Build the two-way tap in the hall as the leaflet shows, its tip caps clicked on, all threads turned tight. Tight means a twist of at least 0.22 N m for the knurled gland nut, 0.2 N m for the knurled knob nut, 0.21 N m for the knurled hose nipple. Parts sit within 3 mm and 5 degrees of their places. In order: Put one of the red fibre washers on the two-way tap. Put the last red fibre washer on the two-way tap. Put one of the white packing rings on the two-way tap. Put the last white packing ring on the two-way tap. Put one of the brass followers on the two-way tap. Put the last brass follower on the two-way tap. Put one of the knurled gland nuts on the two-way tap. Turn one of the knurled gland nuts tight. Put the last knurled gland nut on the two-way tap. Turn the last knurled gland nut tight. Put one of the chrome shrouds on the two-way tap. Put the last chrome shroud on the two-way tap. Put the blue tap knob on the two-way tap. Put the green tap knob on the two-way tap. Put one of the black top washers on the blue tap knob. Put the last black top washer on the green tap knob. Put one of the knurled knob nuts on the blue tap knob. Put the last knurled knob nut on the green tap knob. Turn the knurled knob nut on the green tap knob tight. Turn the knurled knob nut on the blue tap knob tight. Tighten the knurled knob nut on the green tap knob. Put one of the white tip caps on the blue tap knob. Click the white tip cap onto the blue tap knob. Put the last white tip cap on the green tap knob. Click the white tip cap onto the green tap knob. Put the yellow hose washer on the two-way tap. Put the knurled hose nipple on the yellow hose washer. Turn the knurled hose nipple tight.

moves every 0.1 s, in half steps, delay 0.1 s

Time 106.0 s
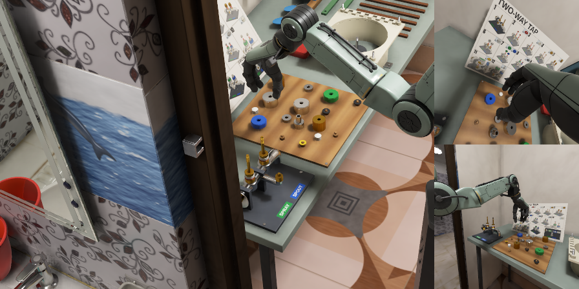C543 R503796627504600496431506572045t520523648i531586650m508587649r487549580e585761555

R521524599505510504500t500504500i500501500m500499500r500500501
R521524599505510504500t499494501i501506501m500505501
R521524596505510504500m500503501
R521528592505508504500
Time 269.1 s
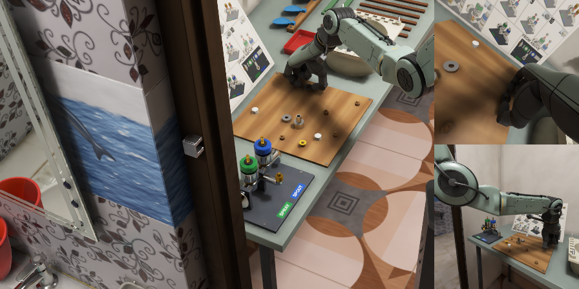C543 R533829659512599492418515555018t522530628i523582630m508553590r487549579e591755575

R502504499
hold
Ri499501501
Rt500501500i500500501
R502502499t500505500i500496501
R503502498
R503502498i501495500
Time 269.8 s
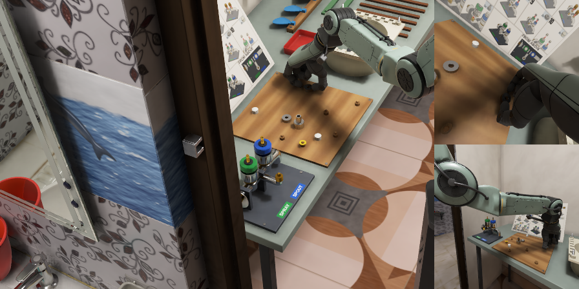C543 R533829659512599492418514555016t522532628i523581630m508553590r487549579e591755575

Rt500497500i501495500
Ri501495500
Rt500498500i499500500
Rt500504499i500499499m500500497r500500498
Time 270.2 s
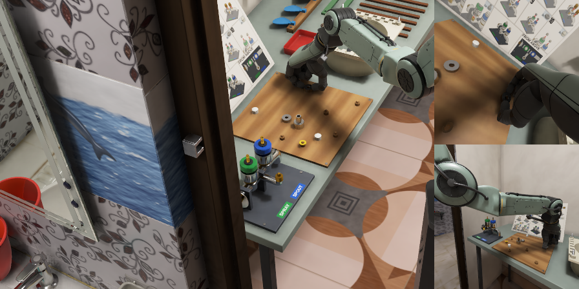C543 R533829659512599492418515555013t522532628i524575630m508553590r487549579e591755575

Rm500499496r500500496
hold
Ri500497500m500500496r500500497
R500496500m500500496r500500497
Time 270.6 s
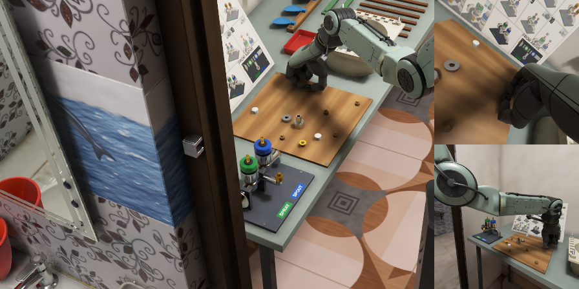C543 R533829659512599492418515555010t522535628i524575630m508552586r487549576e591755575

R500490500m500500496r500501497
R500482500m500500497
R498472497m500501498r500501498
R494452485
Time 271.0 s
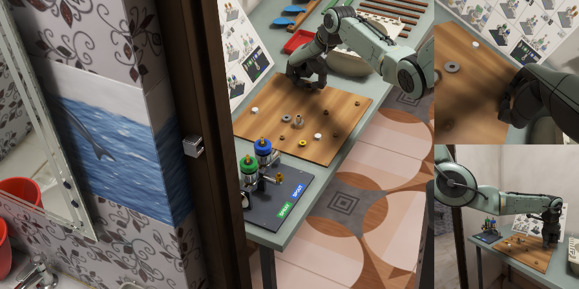C543 R533827659512599492418515555009t522535628i524574631m508552581r487549573e591755574

R488438467
R476440443
R466452421
R463458410
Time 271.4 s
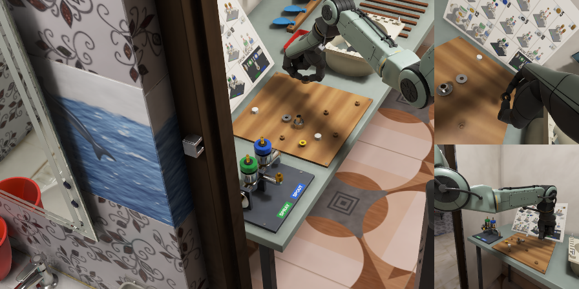C543 R529814649512599493418514555010t522535628i524574631m508553580r487550571e592760565

R462462409497498500500
R462462411
R461462410
R462462409
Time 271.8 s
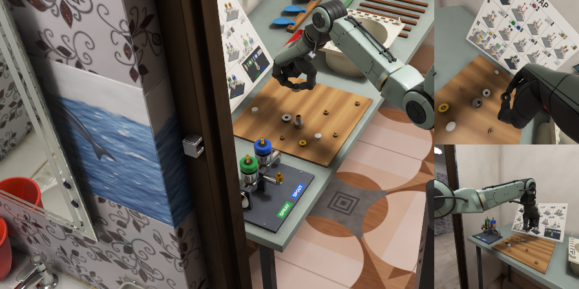C543 R521805629512599492417514554010t522535628i524574631m508553580r487550571e593764554

R462462409500498500500
R461462410
R461464410
R461464410
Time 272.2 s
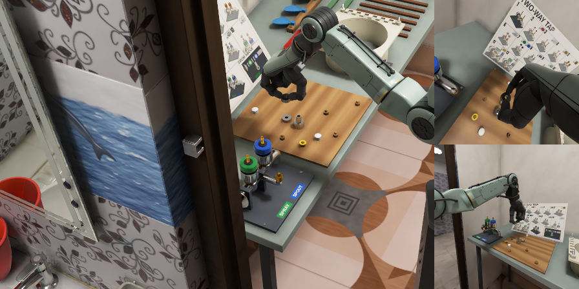C543 R514797612512599493417514554010t522535628i524574631m508553580r487550571e593765547

R462464409497498500500
R462468409
R462472409
R461480410
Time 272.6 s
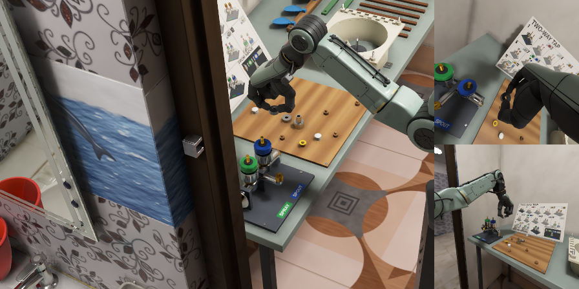C543 R504789589513599493417514553010t522535628i524574631m508553580r487550571e591766540

R464488417
R474504442
R487518470
R496516488
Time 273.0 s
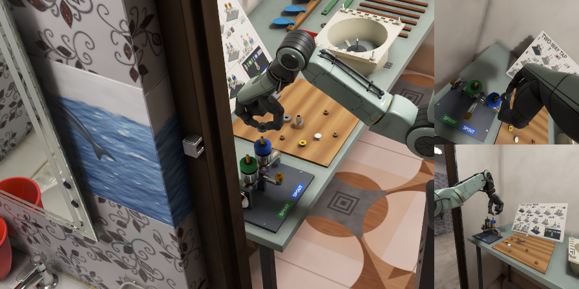C543 R498787574513599493417515553010t522535628i524574631m508553580r487550571e589766537

hold
hold
R502502499
R502506499t500501500i500497498
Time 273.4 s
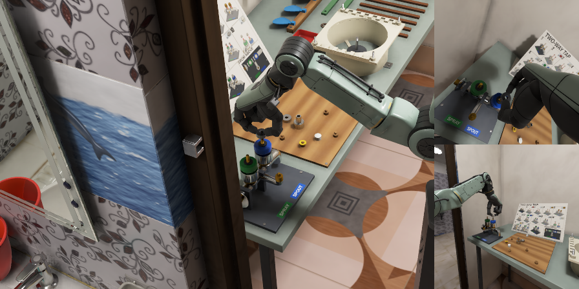C543 R497790572513599492417515553010t522535628i524574631m508553580r487550571e590766537

R502506499
R502506499
R500506500
R500506500
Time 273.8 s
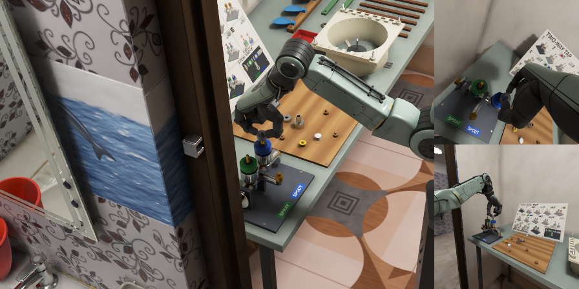C543 R497791572513599492417515553010t522535629i524574630m508553580r487550571e590766536

R500504500
hold
hold
R500504500
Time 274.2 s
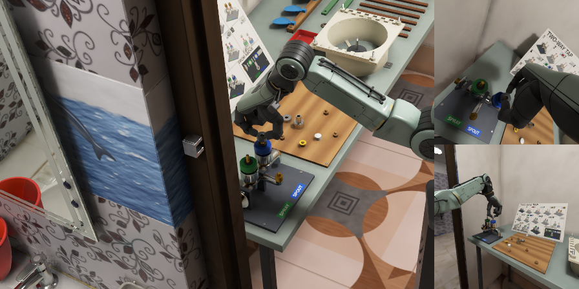C543 R497792572513599492416515553010t522535629i524574630m508553580r487550571e591767536

R500510500
R500512500
R500510500
hold
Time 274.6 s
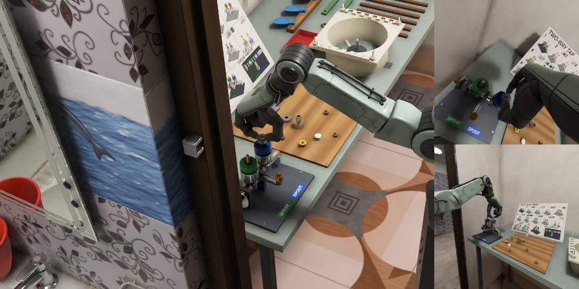C543 R497794572513599492417515553010t522535629i524574630m508553580r487550571e592767536

Rt501503499i501496499
hold
hold
R502500499t500501499i500498499
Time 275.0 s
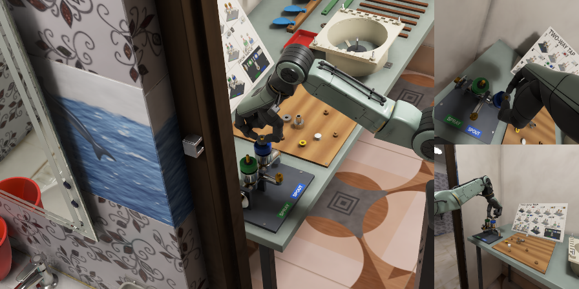C543 R497794572513599492417515553009t522535629i524574630m508553580r487550571e592767536

Rt500500499i499500500
Rt500499500i500501500
hold
Rt500498500i500501499
R500500500t500498500i500501499
